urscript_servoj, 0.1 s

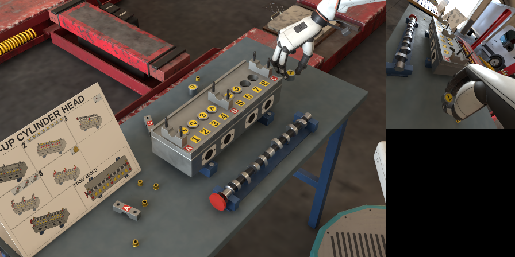R joints 59 17 107 28 66 -121, 447 -372 83, 2 0 -100, 95 30 2, 26, tips 21 41 176, 34 89 178, 9 89 178, -14 58 81, -31 59 74. Torso joints 416. Base. Camera 691 1104 1178, 5 -73 -68, -100 -7 0
servoj([1.0255, 0.2898, 1.8588, 0.4894, 1.1475, -2.1043])
rq_move(205)
set_thumb([0.021, 0.041, 0.176])
set_index([0.034, 0.089, 0.178])
set_middle([0.009, 0.089, 0.178])
set_ring([-0.014, 0.058, 0.081])
set_little([-0.031, 0.059, 0.074])
set_torso([0.416])
set_base([0.000, 0.000, 0.0000])

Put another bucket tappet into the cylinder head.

servoj([1.0049, 0.2187, 1.8083, 0.4052, 1.2196, -1.9848])
rq_move(233)
set_thumb([0.022, 0.055, 0.173])
set_index([0.033, 0.082, 0.176])
set_middle([0.009, 0.082, 0.175])
set_ring([-0.015, 0.059, 0.080])
set_little([-0.030, 0.059, 0.073])
